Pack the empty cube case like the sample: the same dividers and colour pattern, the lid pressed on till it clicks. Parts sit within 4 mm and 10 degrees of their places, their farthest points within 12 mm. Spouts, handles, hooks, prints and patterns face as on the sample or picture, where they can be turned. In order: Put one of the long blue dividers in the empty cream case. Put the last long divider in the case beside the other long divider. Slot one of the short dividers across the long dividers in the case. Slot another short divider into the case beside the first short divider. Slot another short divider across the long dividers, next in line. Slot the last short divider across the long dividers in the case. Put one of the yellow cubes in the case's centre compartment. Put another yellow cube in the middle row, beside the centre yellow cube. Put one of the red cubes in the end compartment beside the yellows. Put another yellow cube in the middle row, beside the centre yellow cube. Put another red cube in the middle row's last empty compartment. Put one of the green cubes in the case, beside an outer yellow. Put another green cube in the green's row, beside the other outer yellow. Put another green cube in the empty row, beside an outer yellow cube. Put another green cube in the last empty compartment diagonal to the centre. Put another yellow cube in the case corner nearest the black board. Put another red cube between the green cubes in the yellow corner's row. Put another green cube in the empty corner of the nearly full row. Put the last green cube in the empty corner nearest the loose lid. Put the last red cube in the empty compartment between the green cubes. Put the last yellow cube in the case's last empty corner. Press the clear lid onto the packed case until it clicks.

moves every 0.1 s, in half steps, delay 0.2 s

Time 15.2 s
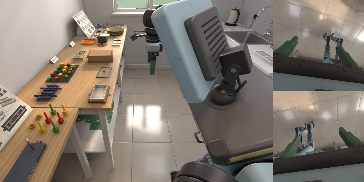C537 R518588421500600499496501600110e566553477 L515593263499600500496500600110e579545220

B489467528
B488467529
B488466529
B488464530
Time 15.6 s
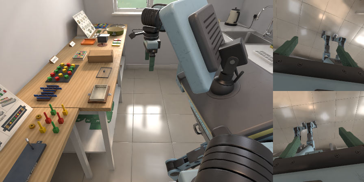C537 R516588428500600499488501599110e559553489 L526593272499600500488500599110e593545233

B487464531
B487463531
B487462531
B487462532
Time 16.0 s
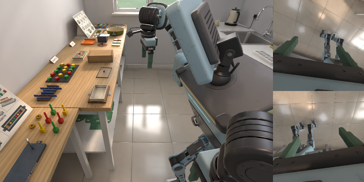C537 R513588436500600499479501598110e551553500 L538593281499600500479500598110e608545249

B487462533
B487461534
B486460533
B486460533
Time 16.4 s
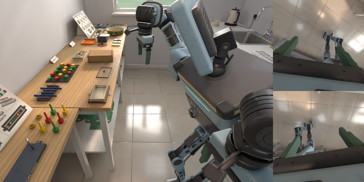C537 R510588445500600499469501595110e541553512 L549593293499600500469500595110e623545268

B486460534
B486459535
B486459535
B486459535
